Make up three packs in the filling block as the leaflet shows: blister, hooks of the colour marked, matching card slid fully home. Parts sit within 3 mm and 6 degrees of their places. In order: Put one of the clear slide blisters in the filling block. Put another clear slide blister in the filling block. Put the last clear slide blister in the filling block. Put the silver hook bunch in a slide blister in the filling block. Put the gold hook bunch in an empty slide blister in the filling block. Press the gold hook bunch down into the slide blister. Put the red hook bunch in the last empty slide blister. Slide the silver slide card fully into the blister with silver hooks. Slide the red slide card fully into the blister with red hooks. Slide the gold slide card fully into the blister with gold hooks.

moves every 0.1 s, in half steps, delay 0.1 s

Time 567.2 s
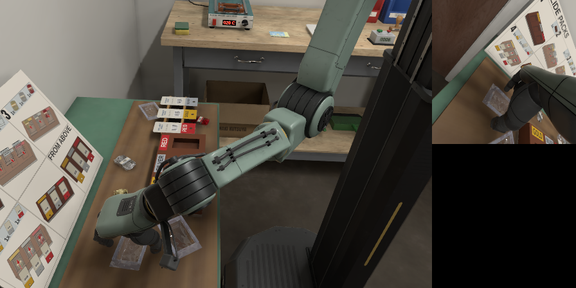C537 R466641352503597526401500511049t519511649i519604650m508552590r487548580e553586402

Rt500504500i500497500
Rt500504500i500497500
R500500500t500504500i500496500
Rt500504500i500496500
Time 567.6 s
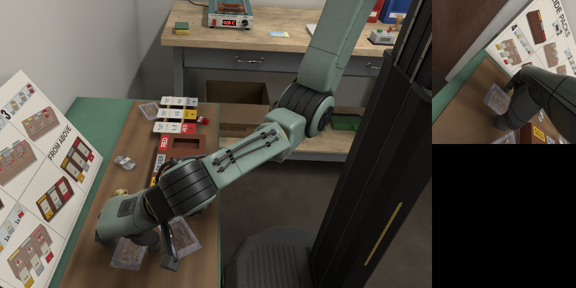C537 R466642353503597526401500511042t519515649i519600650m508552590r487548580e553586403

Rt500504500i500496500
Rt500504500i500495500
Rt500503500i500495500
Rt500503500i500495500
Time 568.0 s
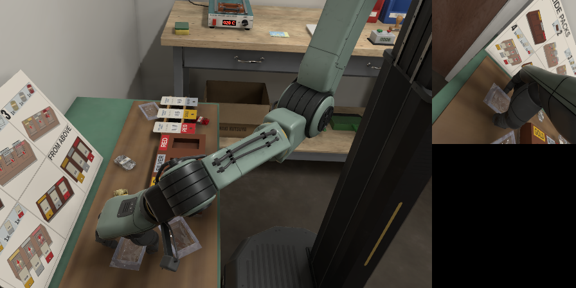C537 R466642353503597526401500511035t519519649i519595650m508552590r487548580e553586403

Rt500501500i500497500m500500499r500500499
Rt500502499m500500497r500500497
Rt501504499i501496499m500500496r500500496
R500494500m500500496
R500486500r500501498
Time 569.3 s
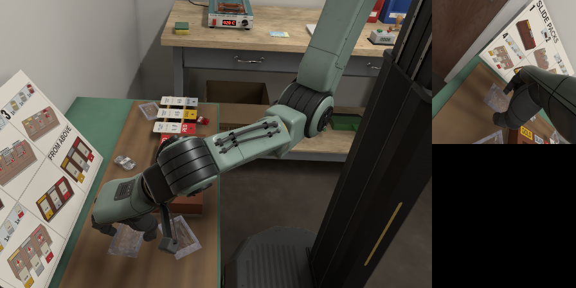C537 R466631353503597526401500511033t520520648i520592650m508552584r487549575e553586402

R502482512501496492500
R506472533504486480500
R512468555505478467500
R515470573504468458500
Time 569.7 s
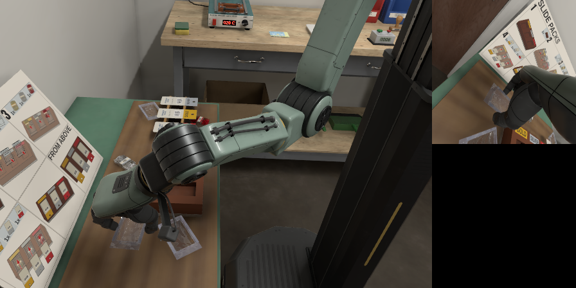C537 R467627358511595528401511504033t520521648i520592650m508552584r487549575e551586404

R518476587502460453500
R522482593497454455500
R525490597488448460500
R526496599483444469500
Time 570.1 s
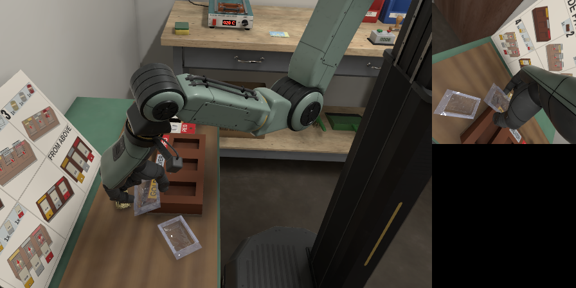C537 R472622377531589534413541473033t520521648i520592650m508552584r487549575e549588413

R528498600477442477500
R530498599476442486500
R528498594474444496500
R528500589472446504500
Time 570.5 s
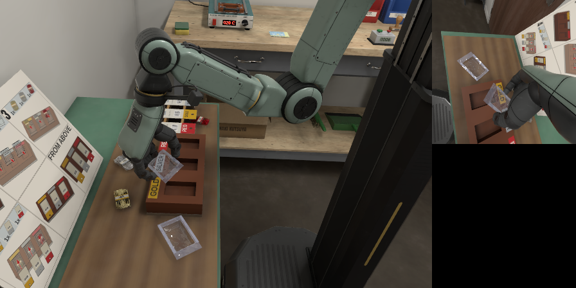C537 R479621399528591532441542432033t520521648i520592650m508552584r487549575e555590425

R528502583476450512500
R526504578477456519500
R525506575478458521500
R526512573480458527500
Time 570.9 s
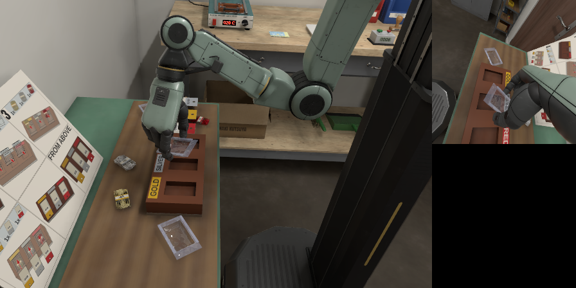C537 R484622416506598520468521408033t520521648i520592650m508552584r487549575e565592430

R527516572481460529500
R523520564486466529500
R520528551489474526500
R513532536492482518500
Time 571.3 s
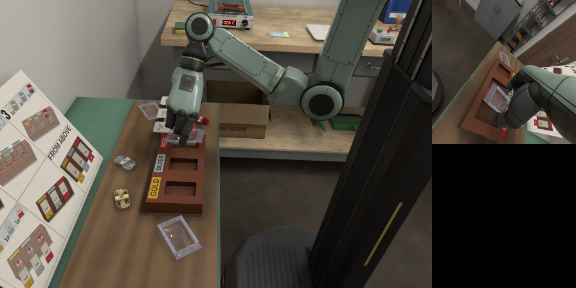C537 R488625431480598504493502400033t520521648i520592650m508552584r487549575e574593430

R506532518499490508500
R500526504
R500518500
R500508500
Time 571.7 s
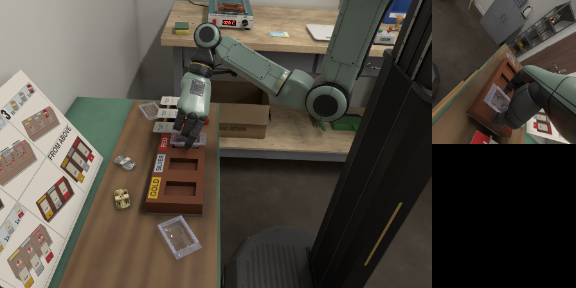C537 R489631434474597500499500400033t520521648i520592650m508552584r487549575e575593430

hold
hold
R497500501
R497500503500498500500
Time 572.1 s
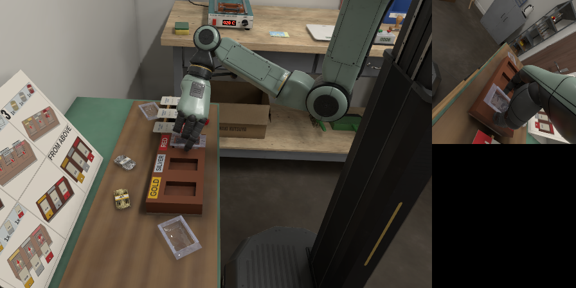C537 R489632434474597501499500400033t520521648i520592650m508552584r487549575e575593430

R497500501
hold
hold
hold
Rt500502500i500499500m500500499r500500499
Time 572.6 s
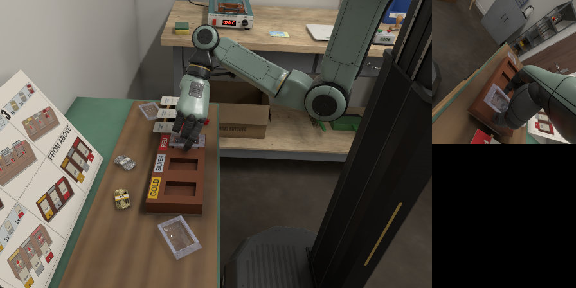C537 R488632434474597500500500400033t520521648i520592650m508552584r487549575e575593430

Rt500501500
Rt500499500i500501500m500500501r500500501
Rm500500501r500500501
Rt500499500i500501500
Rt500498500i500501500
Rt500496500i500503500
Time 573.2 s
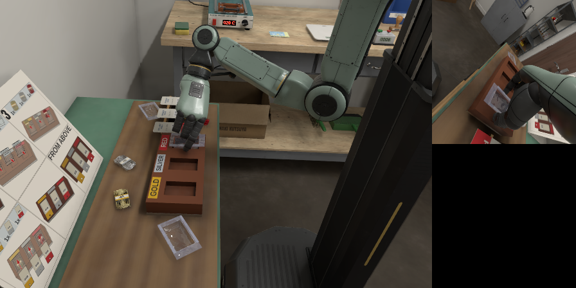C537 R488632434474597500500500400035t520519648i520594650m508552585r487549575e575593430

Rt500496500i500504500
Ri500503500m500500501r500500501
Rm500500503r500499502
Rt500499500m500500504r500499503
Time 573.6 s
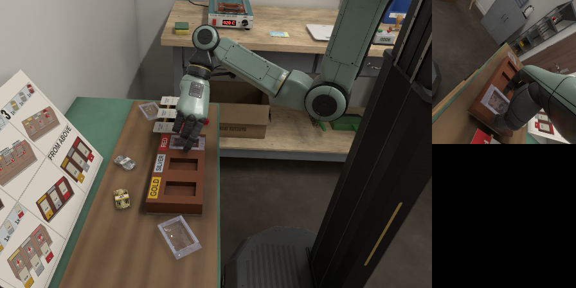C537 R488632434474597500500500400041t520515648i520597650m508552585r487549576e575593430

Rr500499503
Rm500500502
hold
hold
R499494502500502500500t500497500i500503500
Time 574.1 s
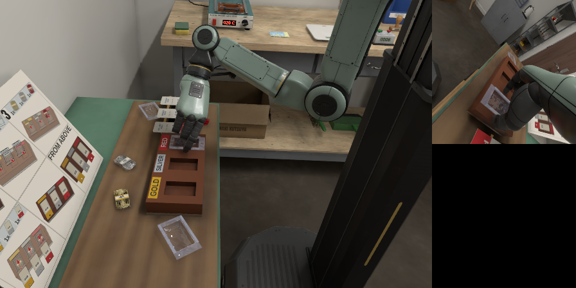C537 R488632434474597500500500400041t520515648i520597650m508552589r487548579e575593430

R497486503500506496500t500493500i500507500
R489482511503518488500t500490500i500510500
R479480519505534483500t500489500i500511500
R469484528508550475500t500489500i500511500
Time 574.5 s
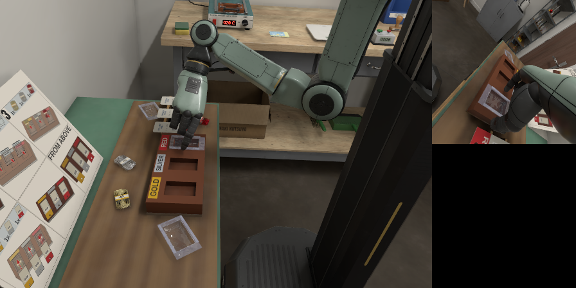C537 R486629437483598505486503401056t520505648i520608650m508552589r487548579e572593432

R461490536510562470500t500489500i500510500
R459494542510568470500t500491501i500507501
R459498542511570472500t500490499i500508499
R458498543512572477500t500493499i500507499
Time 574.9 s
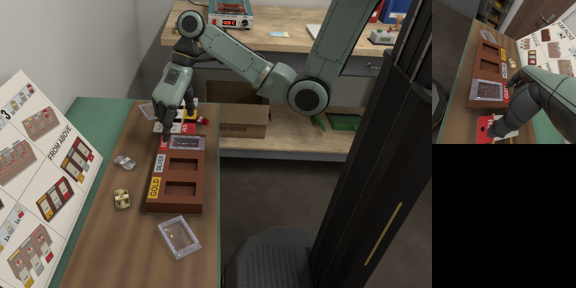C537 R479627446511598515442519421075t520492649i520620650m508552589r487548579e562592435

R460498544512574481500
R461500547512574486500
R460502549513576490500
R462500549512576496500
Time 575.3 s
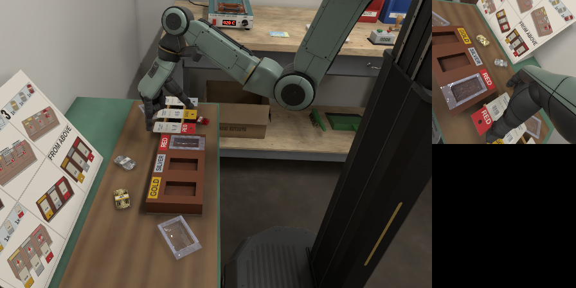C537 R472627455530595511414532460082t520487648i520623649m508552589r487548579e556590437

R462500549513576499500
R464500550514574503500
R464500550515574511500
R466500551515574515500
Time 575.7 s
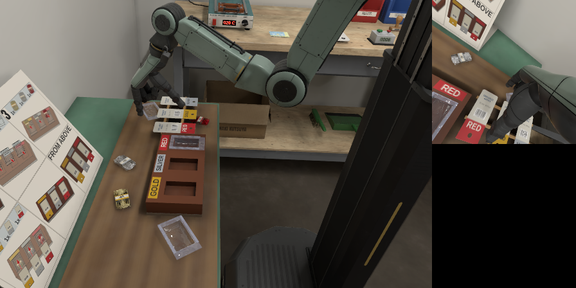C537 R462627467532595499408532524082t520487648i520623649m508552589r487548579e550589438

R468502552516574519500
R468506552515572526500
R468510547516566530500
R475514539515556528500
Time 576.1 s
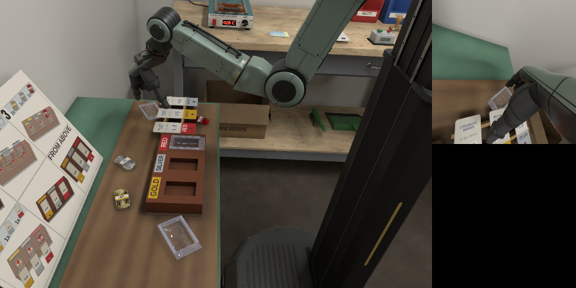C537 R454628478513599496432512572081t520487648i520623649m508552589r487548579e550589437

R481518531512544524500
R488520519507528516500
R494516508503512508500
R498508504503504503500
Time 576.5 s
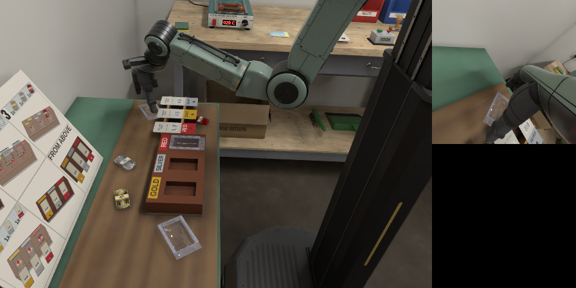C537 R450632483500600499449501586081t520487648i520623649m508552589r487548579e551589437

hold
hold
R501518498t500501501i500498501
R503536499500502500500t500504501i500495501
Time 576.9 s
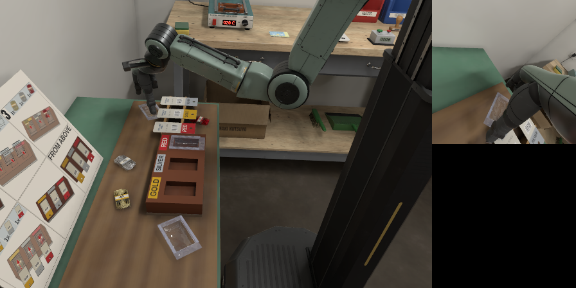C537 R450633483500600500450500587081t520487648i520623649m508552589r487548579e551589436

R503542499t500505501
R501538498t500505501i500495500
R501528498i500495500
R500516500i500496500
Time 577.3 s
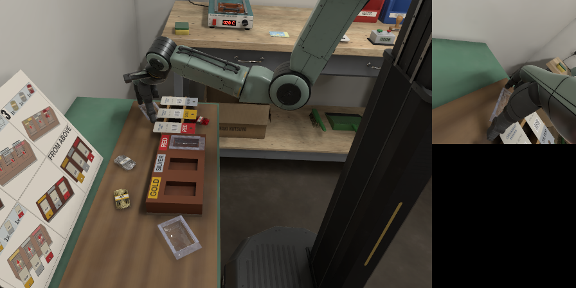C537 R450642483500600500451500587072t520492649i520615650m508552589r487548579e552590436

R500508500t500501500i500495500
Ri500495500
Rt500495499i500496500
Ri500495500
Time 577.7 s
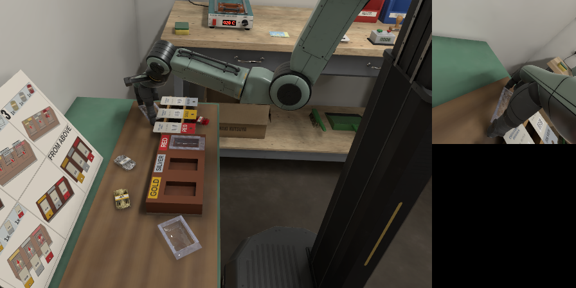C537 R450643483500600500451500587069t520493649i520609650m508552589r487548579e552590436

Ri500495500
Ri500495500
Ri500495500
Ri500495500
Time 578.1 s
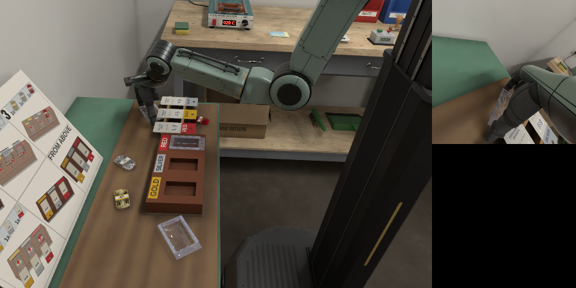C537 R450643483500600500451500587070t520489648i520603650m508552589r487548579e552590436

R497496501i500495500
R491494501t500506501i500498500
R477494499t500507502m500500497r500501498
R466492499t500508502i500498500r500500497
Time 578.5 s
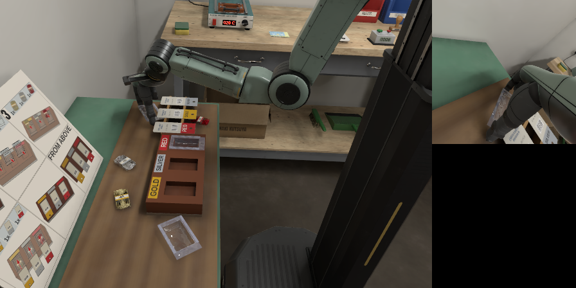C537 R448642483500600500451500587067t520491648i520602650m508552589r487548579e550589436

R470480500t500505501i500496500m500500496r500500497
R483464499m500500497r500500497
R494458500t499503500r500501498
R498460499
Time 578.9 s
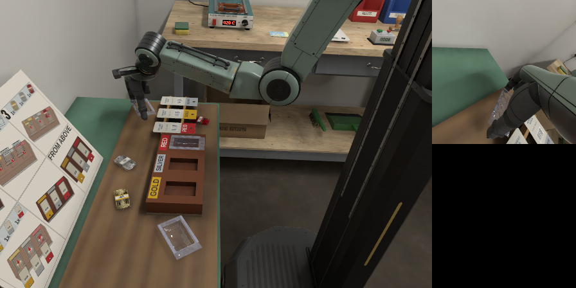C537 R443635483500600500451500587066t520492649i520601650m508552584r487549575e545588437

R500476500
hold
hold
R500500500
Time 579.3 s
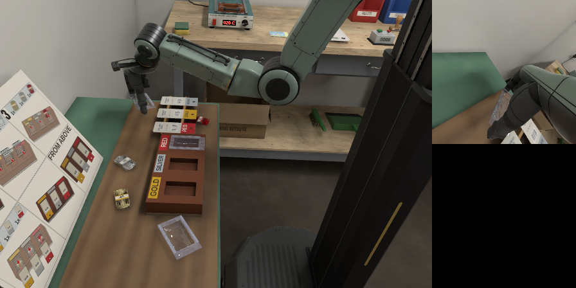C537 R443632483500600500451500587065t519493648i520601650m508552584r487549575e545587437

R500498500
R500494500
R500492500
R500500500
R500514500t501504501i500496500m500500499
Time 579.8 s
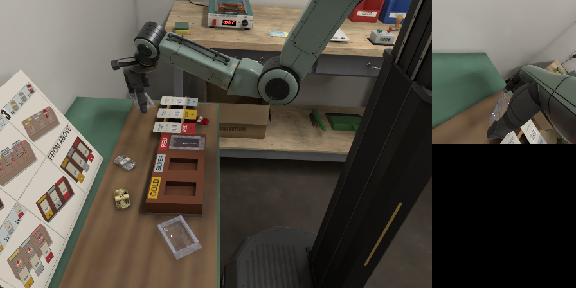C537 R443631483500600500451500587065t519493648i520600650m508552584r487549575e545587437

R500530500
R500540500
R500534500
R500524500
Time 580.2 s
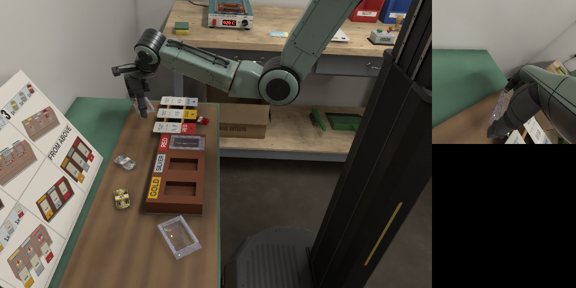C537 R443638483500600500451500587064t520493649i519600650m508552583r487549575e545588437

R500516500
R500508500
R500504500
hold
